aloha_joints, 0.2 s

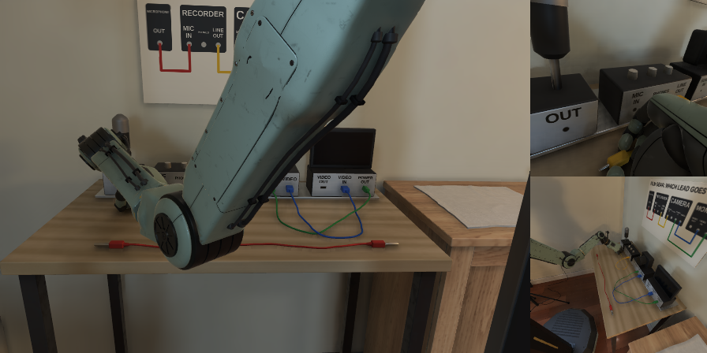R joints 28 31 72 -37 -75 95, 661 -436 799, 42 -20 -88, -38 -92 3, 13, tips 23 34 129, 24 78 131, 8 53 90, -13 48 79. Torso joints 565. Base. Camera 60 289 1163, 32 -90 -30, -94 -34 3
[0.482, 0.537, 1.260, -0.652, -1.304, 1.657, 0.11, 0.023, 0.034, 0.129, 0.024, 0.078, 0.131, 0.008, 0.053, 0.090, -0.013, 0.048, 0.079, 0.565, 0.000, 0.000, 0.000]

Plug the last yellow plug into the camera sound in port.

[0.482, 0.537, 1.256, -0.654, -1.302, 1.659, 0.09, 0.023, 0.037, 0.127, 0.025, 0.074, 0.128, 0.008, 0.053, 0.087, -0.013, 0.048, 0.077, 0.565, 0.000, 0.000, 0.000]
